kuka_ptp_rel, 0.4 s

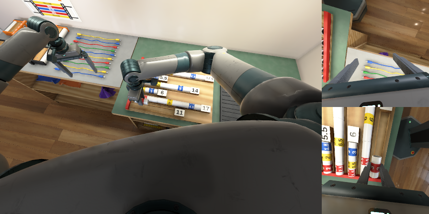R joints 58 13 -87 111 59 -97 29, 432 33 889, 0 -1 -100, -92 39 0, 32. L joints 62 45 -66 88 70 -92 39, 649 330 947, 0 0 -100, 0 100 0, 128. Torso joints 833. Base. Head -12 68. Camera 113 -10 1533, 37 -8 -93, -21 -98 0

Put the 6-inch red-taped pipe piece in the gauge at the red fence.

R: PTP_REL {A1 -0.42, A2 -2.73, A3 -0.35, A4 -3.63, A5 -0.72, A6 0.73, A7 -0.66}
R: GRIP(21.9)
L: PTP_REL {A1 0.03, A2 -0.06, A3 -0.02, A4 0.06, A5 -0.03, A6 -0.07, A7 0.11}
